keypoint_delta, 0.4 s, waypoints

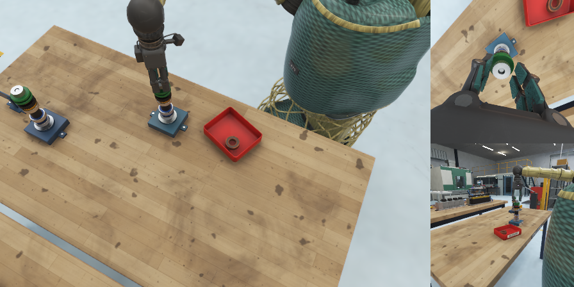R -155 737 627, 0 100 0, 17 0 -99, 46. Camera 966, 1 87 49, 100 -1 0

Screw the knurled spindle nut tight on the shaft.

R499501500458500474543499527
